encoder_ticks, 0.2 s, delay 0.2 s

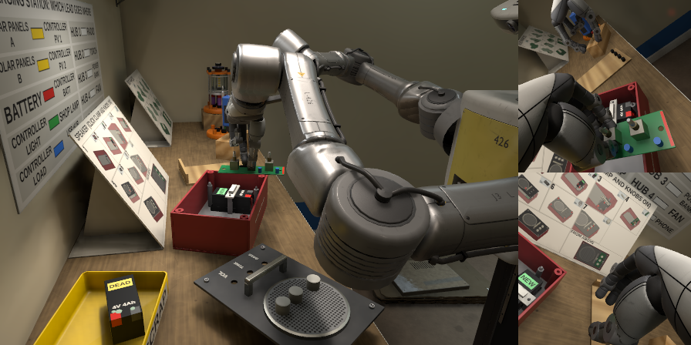R joints 69 92 -52 130 74 -76 66, 581 -360 1024, 1 0 -100, 99 -10 1, 32, tips 15 27 135, 25 75 135, 7 75 136, -11 43 71. L joints 82 31 -48 104 87 -75 8, 581 -104 1007, 0 -2 -100, -17 98 -2, 9, tips 17 -38 133, 26 -65 135, 7 -61 134, -11 -46 60. Torso joints 580. Base. Camera 615 645 1271, -7 -93 -36, -100 6 2
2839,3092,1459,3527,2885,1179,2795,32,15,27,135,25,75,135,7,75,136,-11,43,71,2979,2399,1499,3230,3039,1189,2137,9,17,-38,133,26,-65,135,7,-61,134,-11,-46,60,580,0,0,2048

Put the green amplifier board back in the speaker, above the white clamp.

2813,3186,1485,3490,2981,1252,2652,43,13,22,135,25,80,135,7,80,136,-11,44,71,3042,2257,1472,3029,3025,1216,2047,0,13,-55,127,23,-49,129,7,-61,134,-11,-46,60,580,0,0,2048
